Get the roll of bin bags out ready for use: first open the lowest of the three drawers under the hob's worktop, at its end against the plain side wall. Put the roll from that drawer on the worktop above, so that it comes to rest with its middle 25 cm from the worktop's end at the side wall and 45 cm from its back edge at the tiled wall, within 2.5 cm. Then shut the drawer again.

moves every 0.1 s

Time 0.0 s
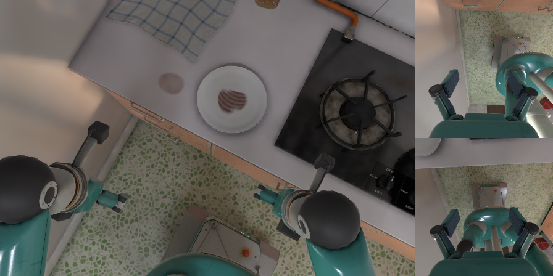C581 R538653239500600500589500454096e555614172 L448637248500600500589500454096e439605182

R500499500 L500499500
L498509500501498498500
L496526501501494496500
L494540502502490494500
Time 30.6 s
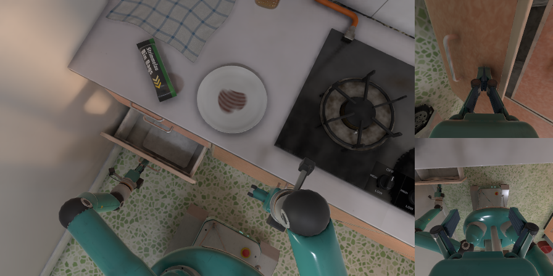C581 R538675239500600500589500454096e555636172 L430825275536562570528421555000e403717227

L524498545
L523498543
L520498539
L518499535
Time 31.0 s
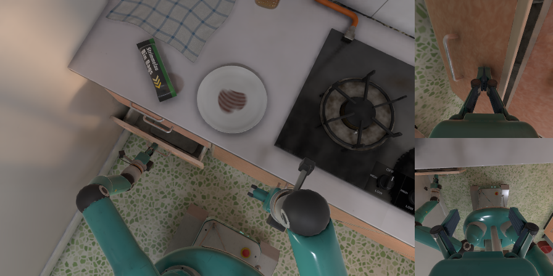C581 R538675239500600500589500454096e555636172 L440825293536562570528421555000e414718237

L515499530500500500500
L513498526
L511498521
L509498517
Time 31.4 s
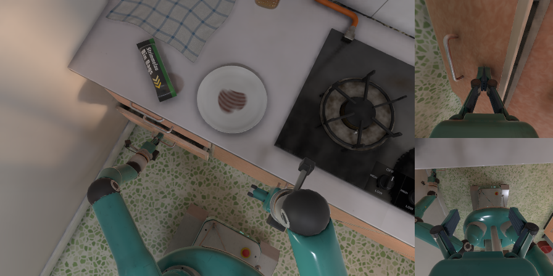C581 R538675239500600500589500454096e555636172 L445825303536562570528421555000e422719242

L508498515
L507498514
L507499514
L506499513
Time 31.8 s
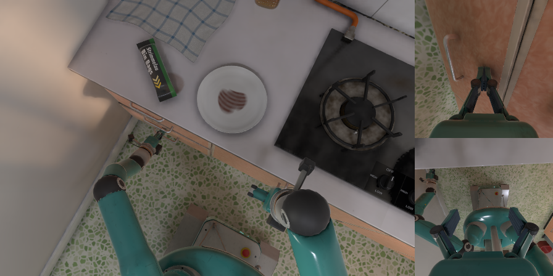C581 R538675239500600500589500454096e555636172 L448825309536562570528421555000e425721244

L504499508
hold
hold
L496494493
L491489482501500500540
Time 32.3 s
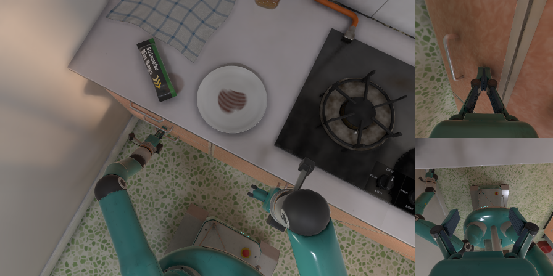C581 R538675239500600500589500454096e555636172 L448824309536562570528421555000e426720244

L484486470500500500540
L482484465500500500540
L481483464500500500540
L483485467500500500540
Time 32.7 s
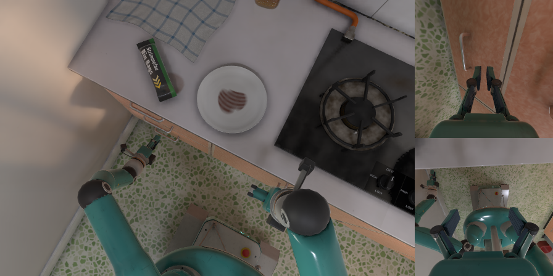C581 R538675239500600500589500454096e555636172 L441818295536562570528421555018e417711239

L487489475500501499540
L492493483500501499540
L496496492500500500540
L499497498500500500537
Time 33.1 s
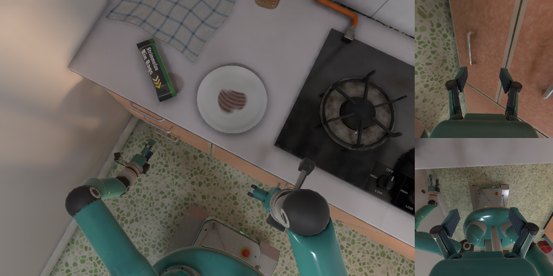C581 R538675239500600500589500454096e555636172 L437815288536561570528421554066e412708236

hold
hold
hold
hold
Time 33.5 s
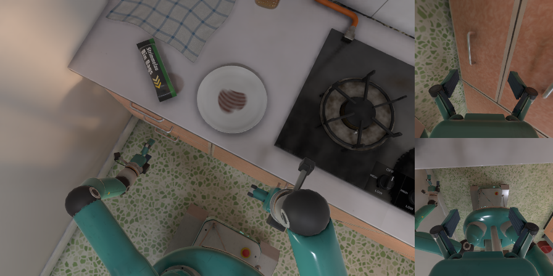C581 R538675239500600500589500454096e555636172 L437814288536561570528421554096e412708236

hold
hold
hold
hold
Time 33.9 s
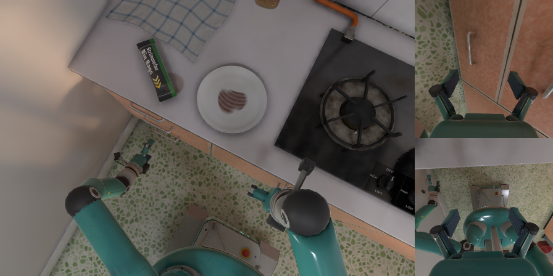C581 R538675239500600500589500454096e555636172 L437814288536561570528421555096e412708236

hold
hold
hold
hold
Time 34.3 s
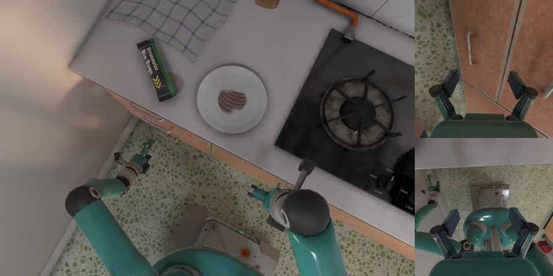C581 R538675239500600500589500454096e555636172 L437814288536561570528421555096e412708236

done
